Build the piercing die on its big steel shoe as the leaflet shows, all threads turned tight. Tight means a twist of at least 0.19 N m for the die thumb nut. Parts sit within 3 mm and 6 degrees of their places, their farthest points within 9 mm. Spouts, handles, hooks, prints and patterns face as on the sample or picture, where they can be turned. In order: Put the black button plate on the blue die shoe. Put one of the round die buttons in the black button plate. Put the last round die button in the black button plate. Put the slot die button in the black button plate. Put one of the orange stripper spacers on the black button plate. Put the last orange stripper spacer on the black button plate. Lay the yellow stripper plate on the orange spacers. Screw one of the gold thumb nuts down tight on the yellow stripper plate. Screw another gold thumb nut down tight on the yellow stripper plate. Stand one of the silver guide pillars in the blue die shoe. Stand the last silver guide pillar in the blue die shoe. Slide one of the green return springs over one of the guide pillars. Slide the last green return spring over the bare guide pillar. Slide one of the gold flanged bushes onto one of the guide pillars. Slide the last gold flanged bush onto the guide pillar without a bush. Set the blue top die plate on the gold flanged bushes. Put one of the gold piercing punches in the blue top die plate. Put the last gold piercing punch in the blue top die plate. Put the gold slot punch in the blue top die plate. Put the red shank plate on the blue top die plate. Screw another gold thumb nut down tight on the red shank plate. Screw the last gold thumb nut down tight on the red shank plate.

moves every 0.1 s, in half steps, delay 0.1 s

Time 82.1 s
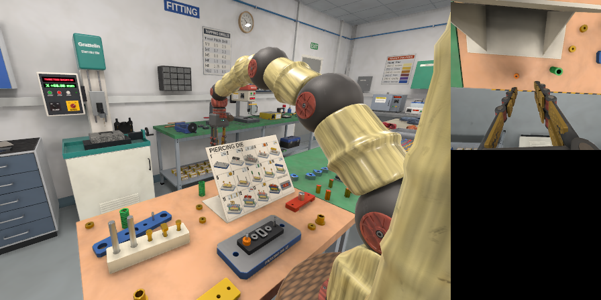C517 R494572492499600499428499430040e531485395

R523602517502480500500
R510608503502486500500
R500594498502492500500
R498574494
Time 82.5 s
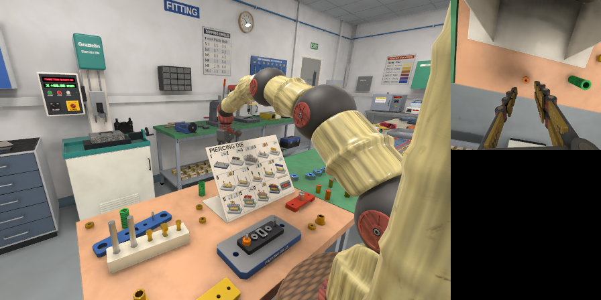C517 R500593498500600499440499420040e532496401

R498546496
R500526496502500500500
R500512496
R500504496
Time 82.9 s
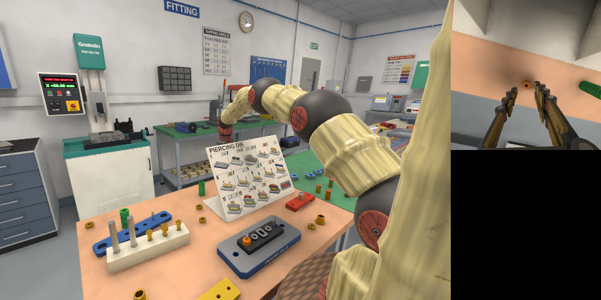C517 R500605498500600500441500419040e532501403

R500502496
hold
hold
hold
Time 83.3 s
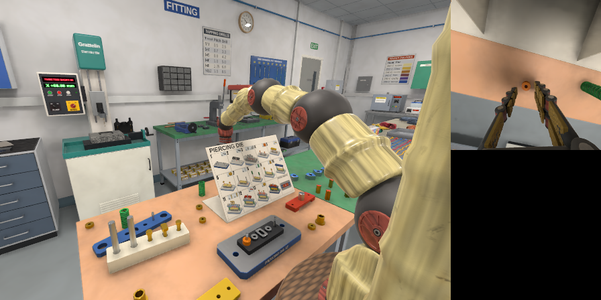C517 R500606498500600500441500419040e531502403

hold
hold
R500496496
R500496494
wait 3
R500510496
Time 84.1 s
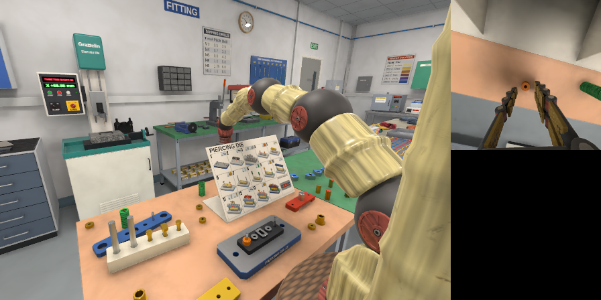C517 R499606498500600500441500419040e531501403

R500526494
R500534494
R500528498
R502518498
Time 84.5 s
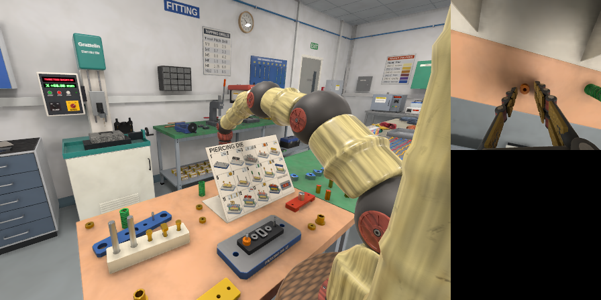C517 R499612497500600500441500419040e531504403

R502510496
hold
hold
R500496498500500500460
hold
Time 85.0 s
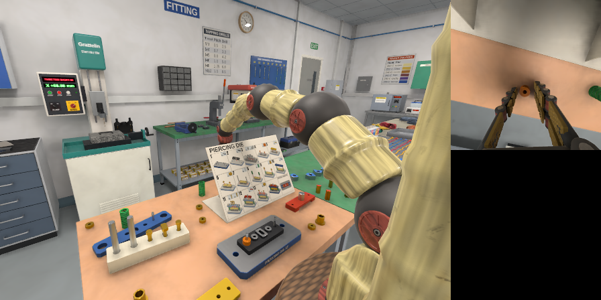C517 R499614497500600500441500419040e531506404

hold
R502496496
hold
hold
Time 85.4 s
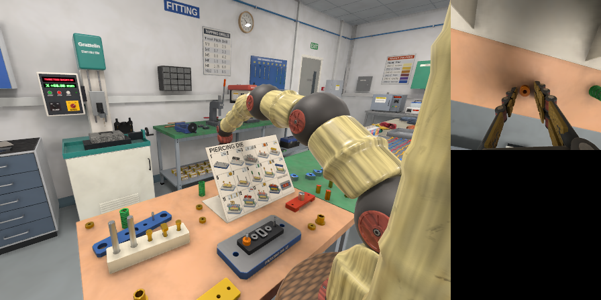C517 R499614497500600500441500419039e531506404

hold
hold
hold
hold
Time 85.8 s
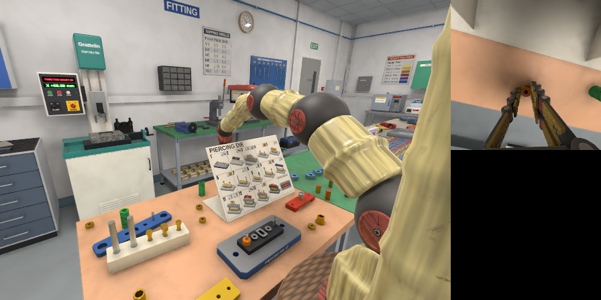C517 R499614497500600500441500419023e531506404

hold
hold
R500476498
R500452498
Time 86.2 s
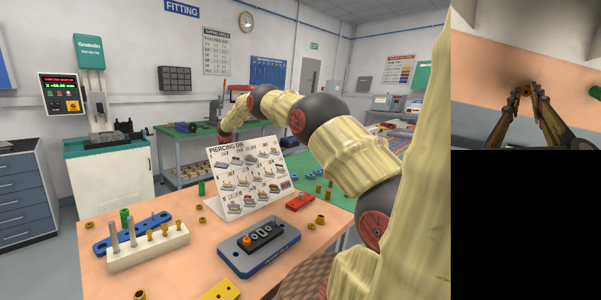C517 R499614497500600500441500419022e531506404

R500418498502496500500
R502402494500492500500
R495388490500486500500
R487392485498480500500
